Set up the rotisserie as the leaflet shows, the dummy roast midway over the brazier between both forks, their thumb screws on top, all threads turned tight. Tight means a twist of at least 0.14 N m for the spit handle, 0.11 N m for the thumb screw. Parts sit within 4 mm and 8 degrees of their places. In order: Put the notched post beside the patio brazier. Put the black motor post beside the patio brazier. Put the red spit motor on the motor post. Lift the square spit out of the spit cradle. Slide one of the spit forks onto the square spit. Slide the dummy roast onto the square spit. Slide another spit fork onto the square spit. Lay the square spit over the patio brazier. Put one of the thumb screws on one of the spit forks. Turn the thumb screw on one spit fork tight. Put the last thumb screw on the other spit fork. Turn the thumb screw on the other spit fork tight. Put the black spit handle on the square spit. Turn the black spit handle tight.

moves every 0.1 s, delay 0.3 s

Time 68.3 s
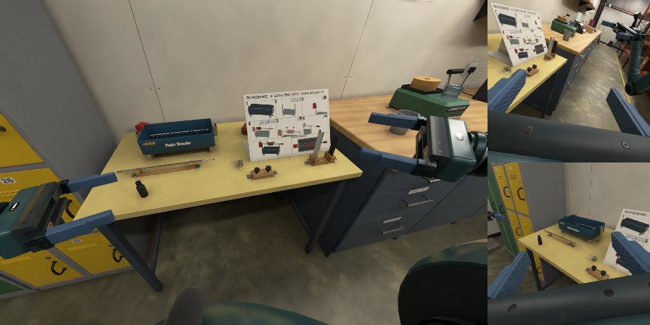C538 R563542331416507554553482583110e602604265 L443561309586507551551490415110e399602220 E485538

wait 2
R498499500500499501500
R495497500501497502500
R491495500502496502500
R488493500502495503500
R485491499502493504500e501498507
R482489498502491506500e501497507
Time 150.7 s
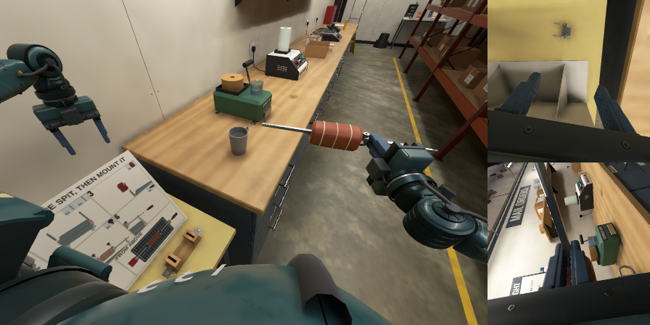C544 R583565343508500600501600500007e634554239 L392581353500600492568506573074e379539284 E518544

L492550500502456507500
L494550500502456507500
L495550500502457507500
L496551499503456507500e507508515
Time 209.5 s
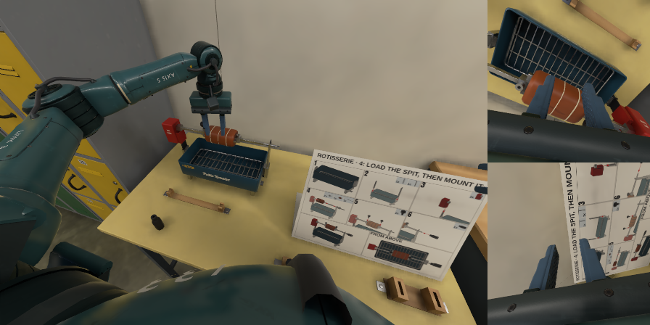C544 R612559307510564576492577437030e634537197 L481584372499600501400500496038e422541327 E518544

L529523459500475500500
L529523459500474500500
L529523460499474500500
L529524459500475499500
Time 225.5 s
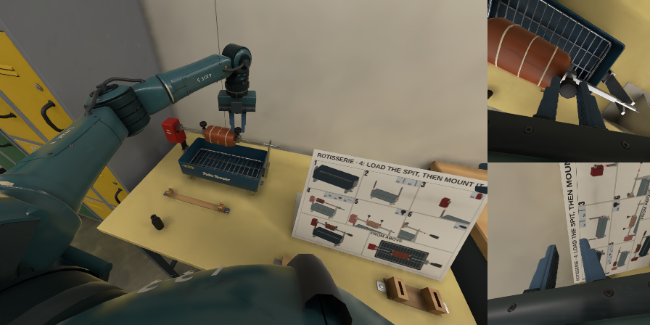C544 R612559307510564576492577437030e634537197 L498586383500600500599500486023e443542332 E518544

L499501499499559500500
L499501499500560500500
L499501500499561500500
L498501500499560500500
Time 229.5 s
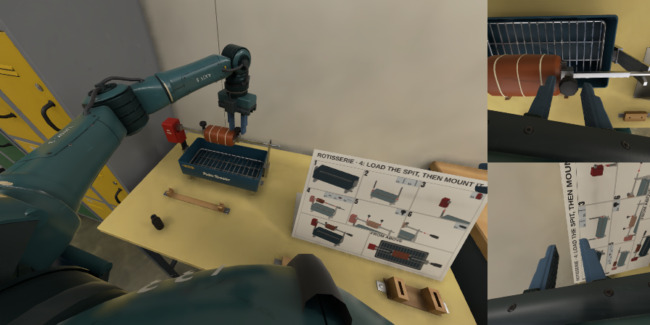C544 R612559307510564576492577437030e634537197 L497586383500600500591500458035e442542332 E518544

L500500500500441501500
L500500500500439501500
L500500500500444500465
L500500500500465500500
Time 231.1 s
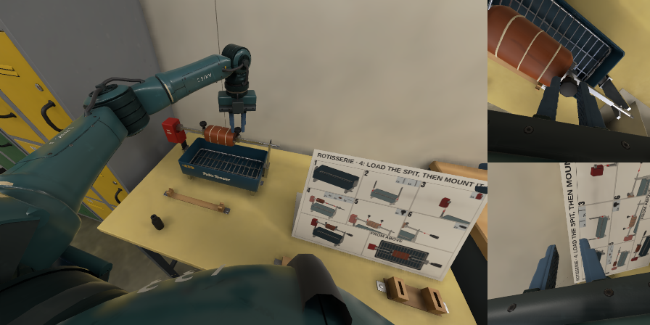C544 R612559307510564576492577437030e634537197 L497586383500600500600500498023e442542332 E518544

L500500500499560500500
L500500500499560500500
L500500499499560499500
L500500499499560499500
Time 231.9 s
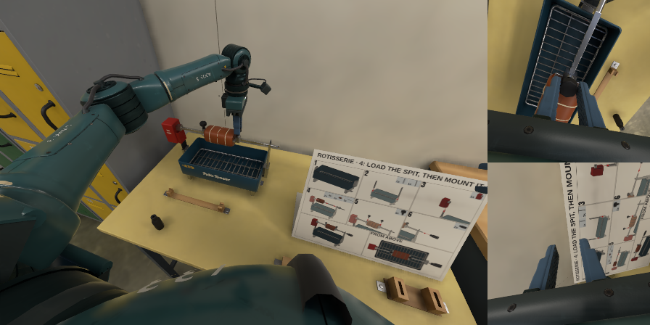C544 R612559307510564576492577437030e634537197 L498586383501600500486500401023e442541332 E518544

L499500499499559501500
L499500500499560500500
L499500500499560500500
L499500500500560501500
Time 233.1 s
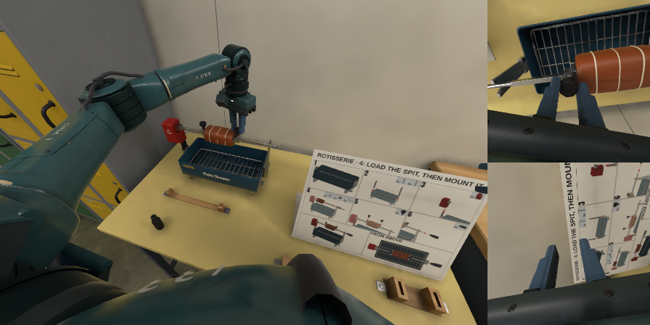C544 R612559307510564576492577437030e634537197 L498586383500600499422501563023e442540332 E518544

L500500500
hold
L501500500500496500500
L500500500500475500500
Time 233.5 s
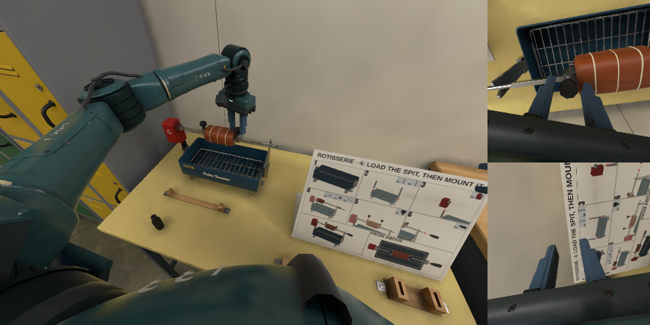C544 R612559307510564576492577437030e634537197 L497586383500600500422500563035e442540332 E518544

L500500500500453500500
L500500500500442500500
L500500500500440500500
L500500500500440500500
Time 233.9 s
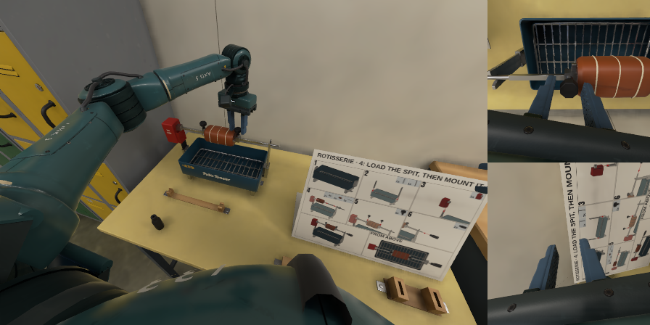C544 R612559307510564576492577437030e634537197 L497586383500600500409500542035e442540332 E518544

L500500500500440501500
L500500500500439501500
L500500500500439500500
L500500500500440500500
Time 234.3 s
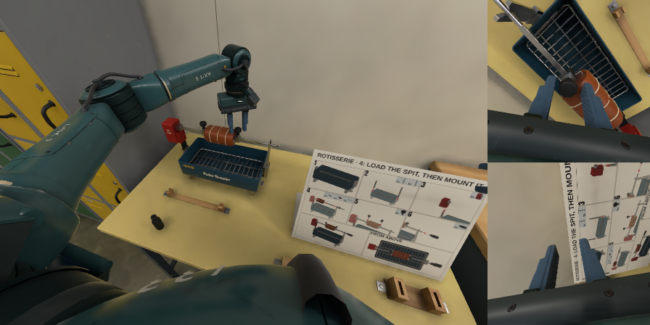C544 R612559307510564576492577437030e634537197 L498586383500600500406500466035e442540332 E518544

L500500500500440500500
L501500500501440500500
L500500500501440500500
L500500500500440500500
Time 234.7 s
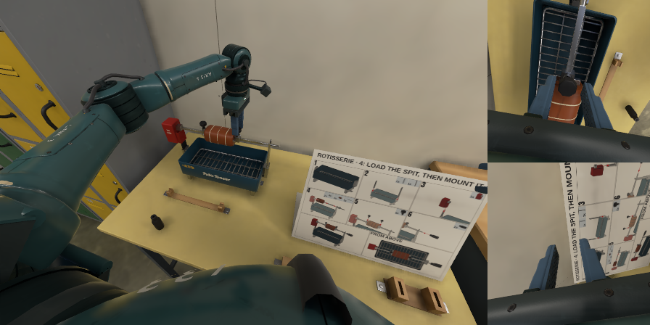C544 R612559307510564576492577437030e634537197 L497586383500600499479499402035e442541332 E518544

L500500500500440500500
L500500500500440501500
L500500500500440501500
L500500500501440500500
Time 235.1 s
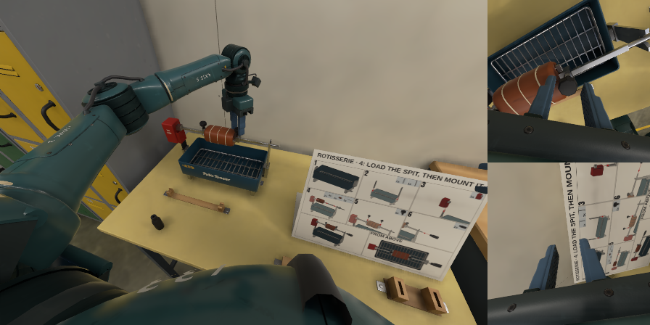C544 R612559307510564576492577437030e634537197 L498586383500600500563499423035e442541332 E518544

L500500500501440500500
L500500500500440500500
L500500500500440500500
L500500500500440500500
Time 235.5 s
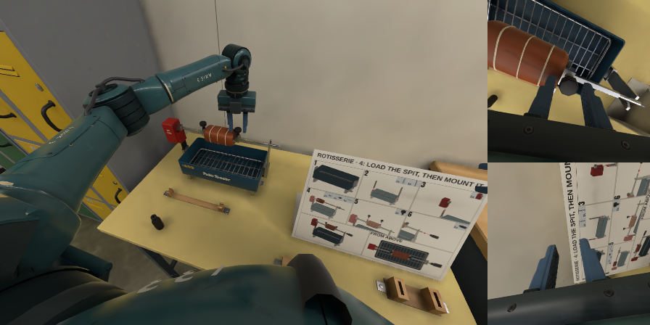C544 R612559307510564576492577437030e634537197 L498586383500600500600500501035e442542332 E518544

L500500500500440500500
L500500500500440501500
L500500500500440501500e504507500
L500500500500440500500
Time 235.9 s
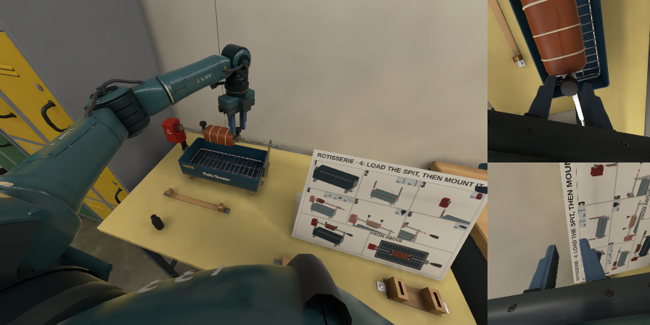C544 R612559307510564576492577437030e634537197 L497586383500600500562500579035e442543332 E518544

L500501500500444500465
L500500500500464500500
L500500500500487500500
hold
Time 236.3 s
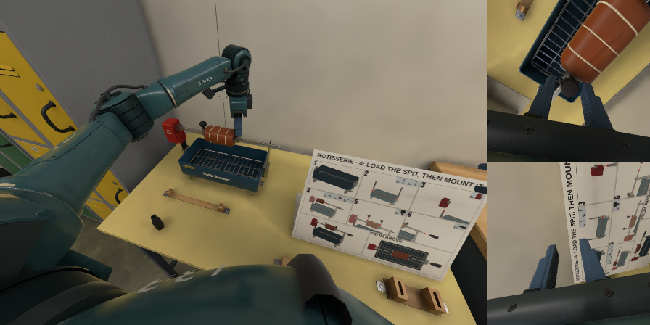C544 R612559307510564576492577437030e634537197 L497586383500600500488500599035e443546332 E518544

L499500500500505500500
L499500500500525500500
L500500500500547500500
L500500500500559500500
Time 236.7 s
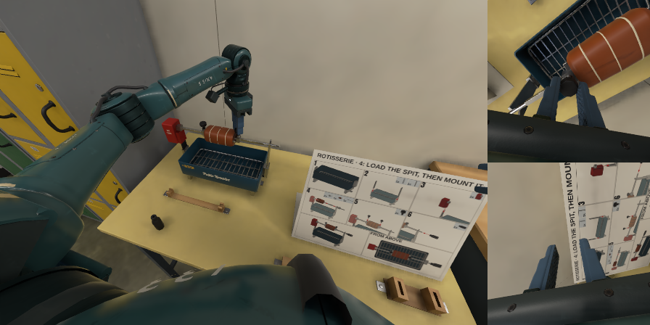C544 R612559307510564576492577437030e634537197 L498586383500600500457500590023e444546332 E518544

L500500500500561500500
L500500500500561500500
L500500500499560500500
L501500499499560500500
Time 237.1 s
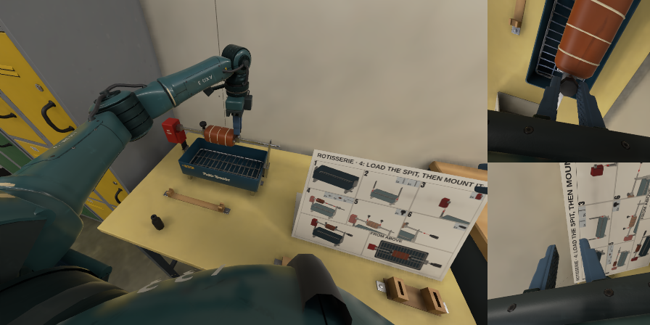C544 R612559307510564576492577437030e634537197 L497586383500600500525500597023e443545332 E518544

L501500499500560499500
L500500500500561499500
L499500500499561500500
L500500500499559500500
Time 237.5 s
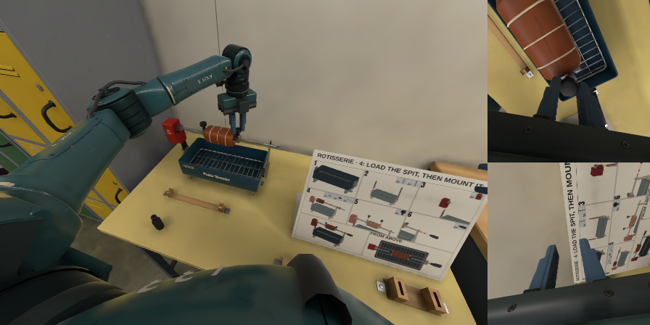C544 R612559307510564576492577437030e634537197 L498586383500600500592500540023e443544332 E518544

L501500500500561500500
L500500499500561500500
L500500499500560500500
L500500500499559500500
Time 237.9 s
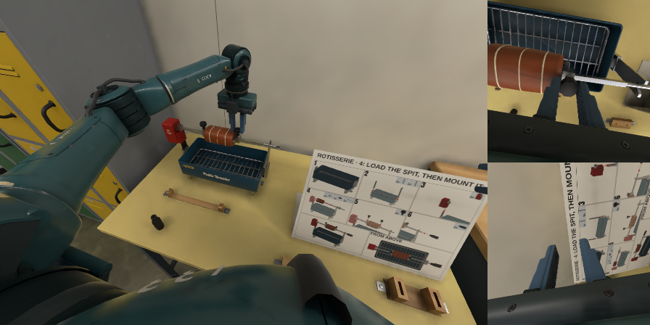C544 R612559307510564576492577437030e634537197 L497586383500600500593500463023e443543332 E518544

L500500500499560500500
L500500500499562500500
L500500500499558499500
L500501500500536499500
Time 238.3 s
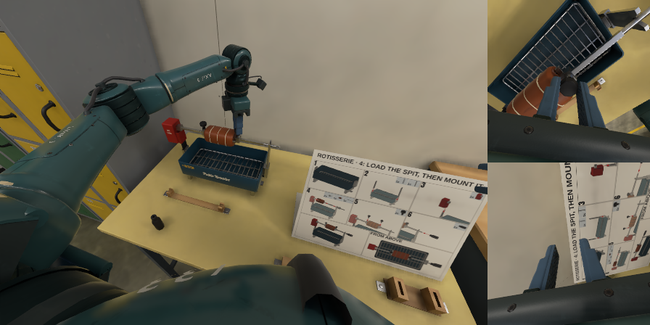C544 R612559307510564576492577437030e634537197 L497586383500600500519500402024e442542333 E518544

L500501500500514500500
hold
hold
L500501500500525500500
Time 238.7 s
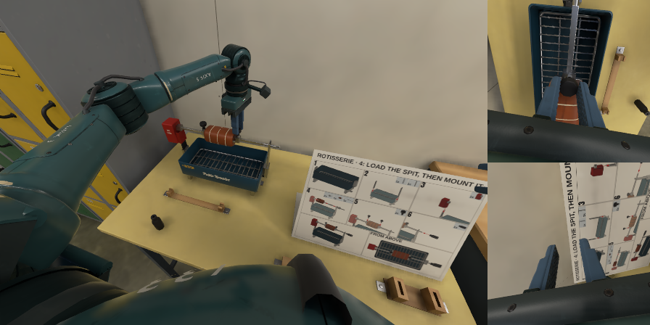C544 R612559307510564576492577437030e634537197 L498586383500600500457500410023e442541332 E518544

L500501500500550500500
L500501500500560500500
L500501500500555500500
L500501500499535500500
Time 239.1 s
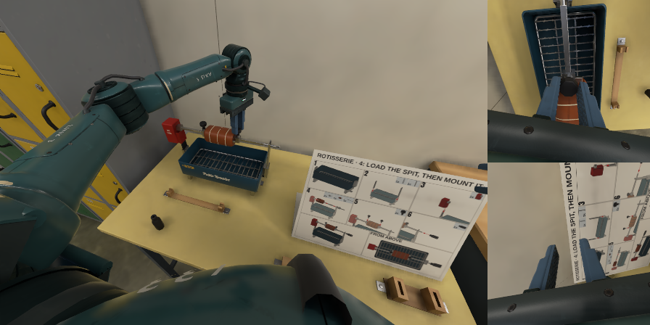C544 R612559307510564576492577437030e634537197 L498586383500600500443500418024e442541333 E518544

L499501500499514500500
hold
hold
L500502500500525500500
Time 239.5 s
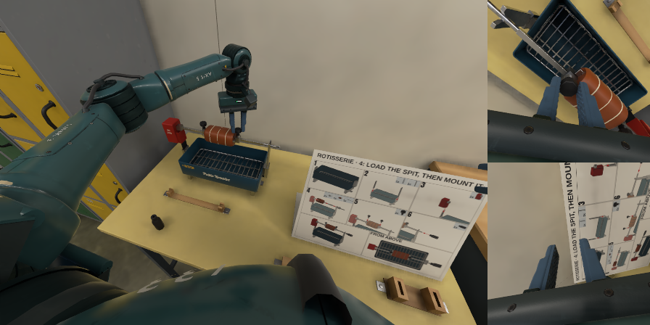C544 R612559307510564576492577437030e634537197 L498586383500600500403500476023e442540333 E518544

L500502500500549500500
L500501500500559500500
L500501500499556500500
L500502500499537500500
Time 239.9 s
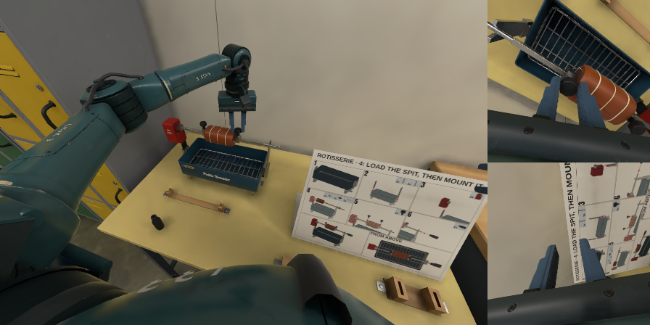C544 R612559307510564576492577437030e634537197 L497586383500600500400500493024e442540333 E518544

L500502500500514500500
hold
hold
L500502501500501500512
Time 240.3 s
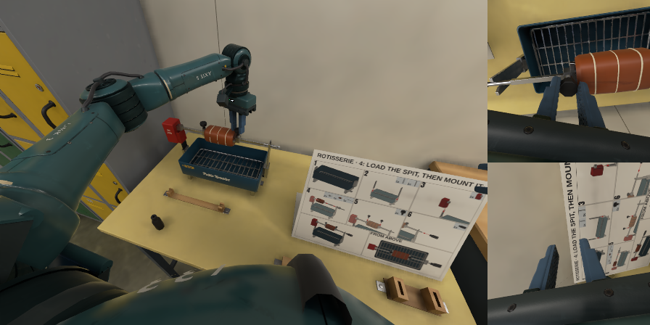C544 R612559307510564576492577437030e634537197 L497586383500600500421500561023e442540333 E518544

hold
L500501500
hold
L500499500
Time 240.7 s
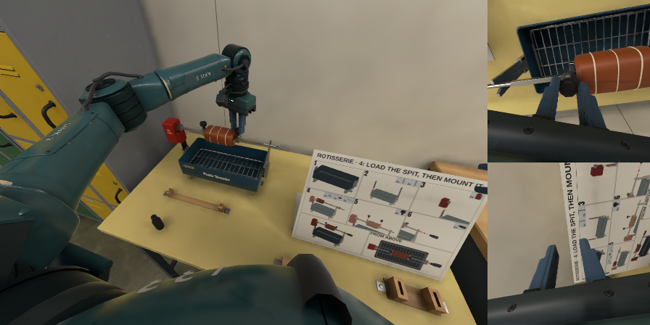C544 R612559307510564576492577437030e634537197 L497586383500600500422500563029e442540333 E518544

hold
hold
L500485500
L497473498500498499500
L484479489498489494500
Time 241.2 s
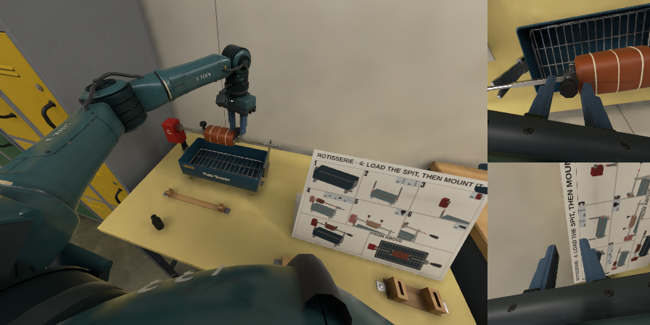C544 R612559307510564576492577437030e634537197 L497586383500600500422500563035e442540332 E518544

L470496480494479488503
L461509475492474486500
L460517473491474486500
L462521473489474486500
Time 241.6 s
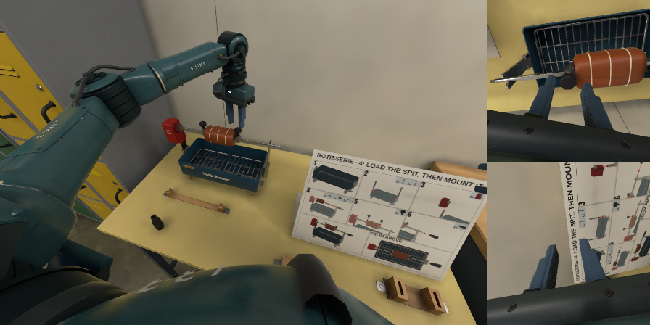C544 R612560307510564576492577437030e633537197 L495579381504600499418503558035e437537332 E518544

L463522474487474486504
L462523474486475487500
L462524473485476487500
L464524474483477488500
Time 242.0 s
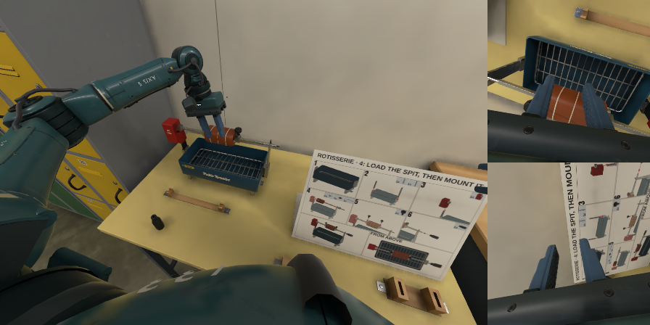C544 R612559307510564576492577437030e634537197 L479584370526596493406527522038e411545322 E518544

L464524475482477488503
L465524475481479489500
L464525474480480489500
L465525475479480490500
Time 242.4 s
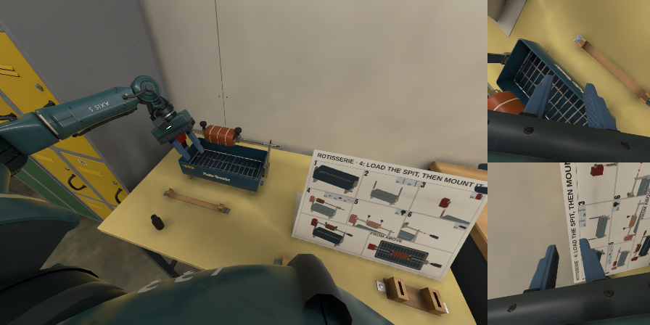C544 R612559307510564576492577437030e634537197 L462595359548586486413545479042e392549305 E518544

L465526475477481490503
L466526475476483490500
L466527475475484491500
L467528475475485491500
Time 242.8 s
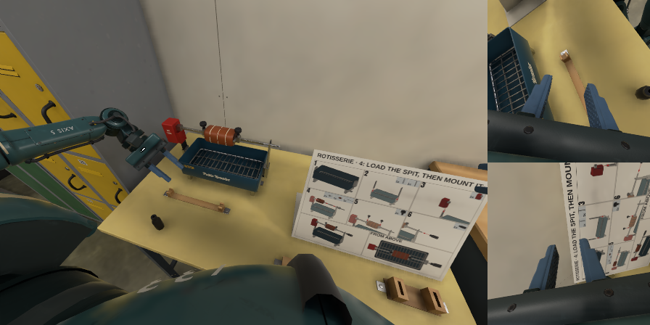C544 R612559307510564576492577437030e634537197 L449604349565574482431548446045e382546291 E518544

L469530475474487491500
L475533475473488491500
L483533477474490492500
L492521485484494495500
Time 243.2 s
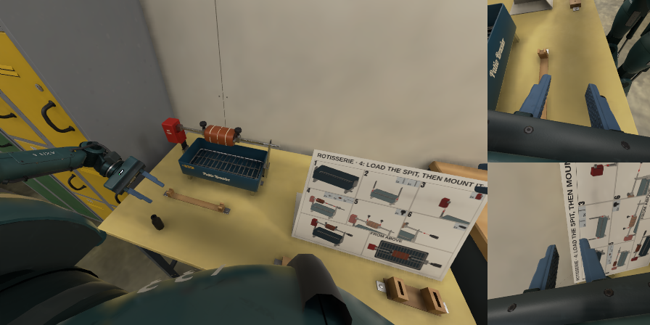C544 R612559307510564576492577437030e634537197 L432617337582553477458528414048e380547287 E518544

L498508495
hold
hold
hold
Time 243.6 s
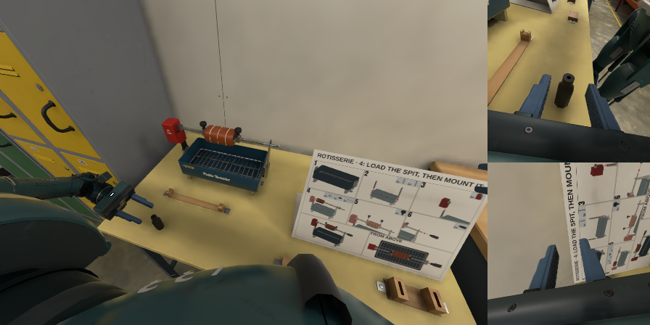C544 R612559307510564576492577437030e634537196 L425630327591534475473501404048e384557290 E518544

hold
L506514499500502500496
L512528498500505500494e515520515
L515526497e513518512
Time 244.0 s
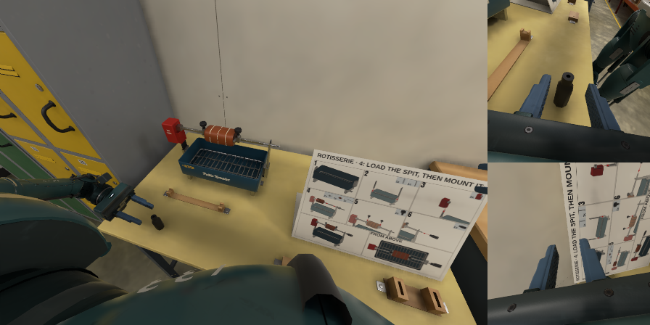C544 R612559307510564576492577437030e634537197 L424630327591534475473500404048e384557290 E518544

L514516497500502501500
L512510494
L512506496
L507503498
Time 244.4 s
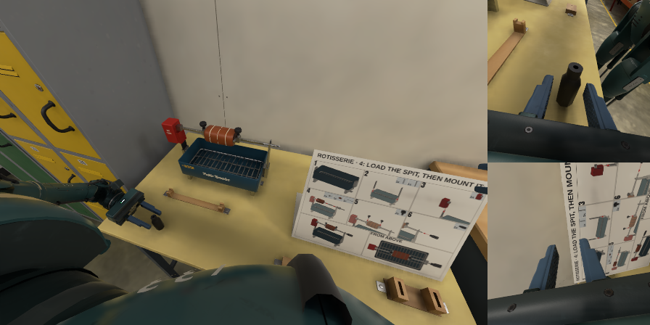C544 R612560307510564576492577437030e634537196 L429639326589534470468500405042e388563294 E518544

L503500499500500500497
hold
L500500500500500500461
hold
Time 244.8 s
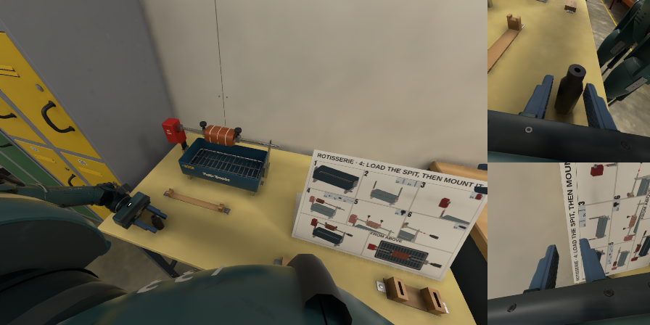C544 R612560307510564576492577437030e634537196 L433641325589534470468500405042e388565294 E518544

hold
hold
hold
hold
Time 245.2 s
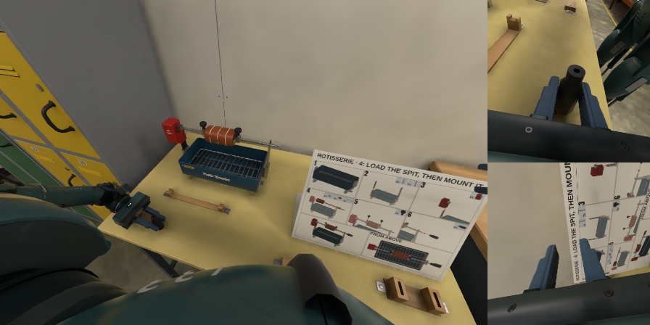C544 R612560307510564576492577437030e634537197 L433641325589534470468500405027e388565294 E518544

L500490500
L500479500
L500465501
L500455501
L499450500
L500450500
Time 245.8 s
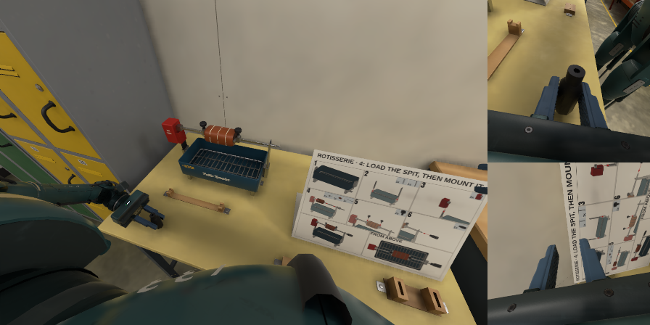C544 R612560307510564576492577437030e634537196 L433637325589535470468500405027e386561292 E518544

L500450500
L500454500
L500472500
L500490500
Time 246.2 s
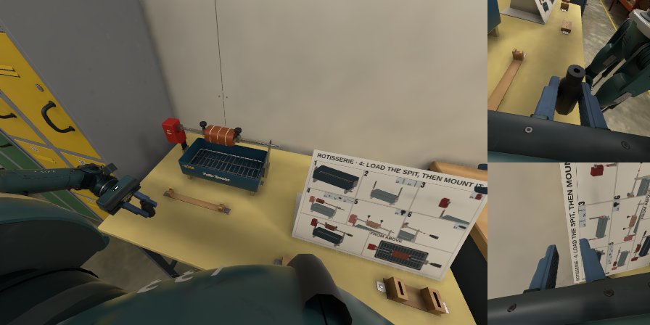C544 R612560307510564576492577437030e634537197 L433617325589535470468500405027e380547286 E518544

hold
hold
hold
B501497499
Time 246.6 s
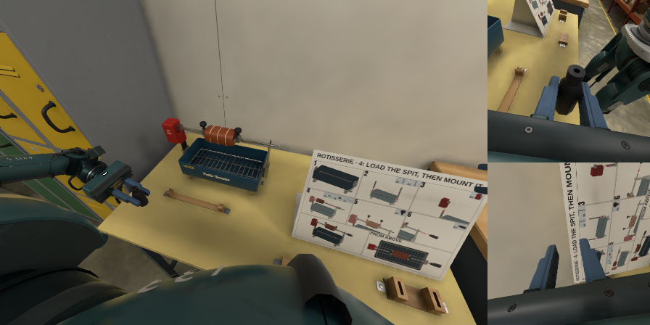C544 R612560307510564576492577437030e634537197 L433604325589535470468500405027e378541281 E518544

B504491497
B507484495
B509478494
B510474493
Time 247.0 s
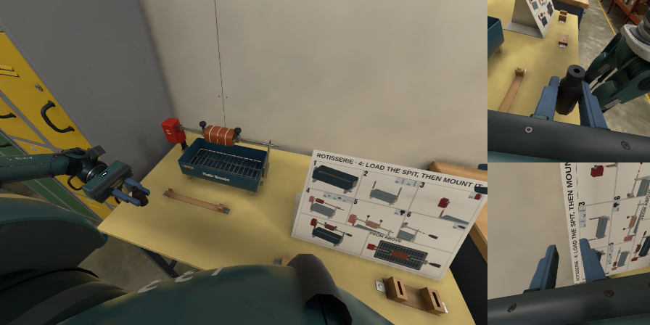C544 R612559307510564576492577437030e634537197 L433604325589534470468500405027e378541281 E518544

B512470491
B513467490
B514465490
B514465490
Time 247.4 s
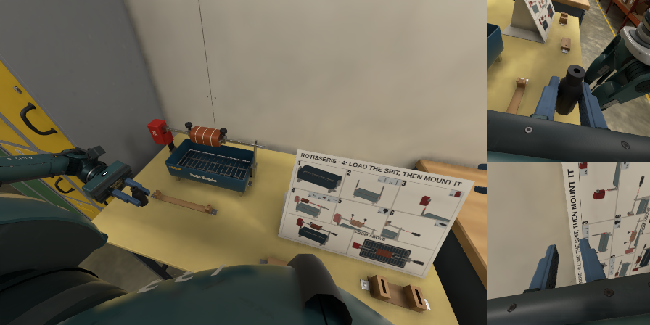C544 R612559307510564576492577437030e632537197 L433604325589534470468500405027e376541281 E518544

B514466490
B513469491
B511472492
B509476493
